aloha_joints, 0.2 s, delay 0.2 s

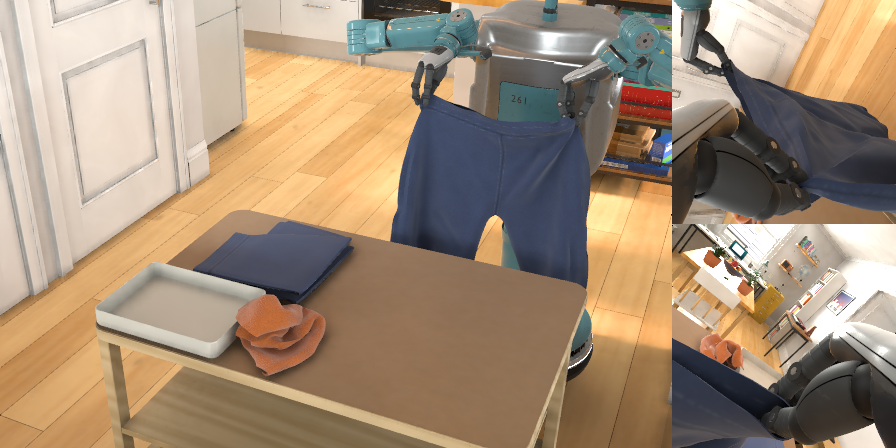R joints 107 43 -74 130 44 -108 86, 519 -187 1130, 40 -11 -91, 88 -23 41, 0, tips 14 39 125, 25 48 125, 4 49 126. L joints 101 46 -59 100 105 -82 -45, 510 160 1136, 36 0 -93, 9 100 3, 0, tips 16 -37 126, 23 -51 126, 5 -50 127. Torso joints 261. Base. Camera 2348 441 1829, -80 -37 -47, -42 91 0
[1.755, 0.808, -1.026, 1.742, 1.835, -1.427, -0.785, 0.00, 0.016, -0.037, 0.126, 0.023, -0.051, 0.126, 0.005, -0.050, 0.127, 1.867, 0.753, -1.299, 2.265, 0.772, -1.886, 1.493, 0.00, 0.014, 0.039, 0.125, 0.025, 0.048, 0.125, 0.004, 0.049, 0.126, 0.261, 0.000, 0.000, 0.000]

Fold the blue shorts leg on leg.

[1.758, 0.802, -0.922, 1.800, 1.815, -1.491, -0.720, 0.00, 0.016, -0.057, 0.119, 0.020, -0.039, 0.121, 0.005, -0.042, 0.123, 1.848, 0.731, -1.171, 2.311, 0.774, -1.992, 1.456, 0.00, 0.017, 0.057, 0.119, 0.020, 0.037, 0.120, 0.005, 0.043, 0.123, 0.216, 0.000, 0.000, 0.000]
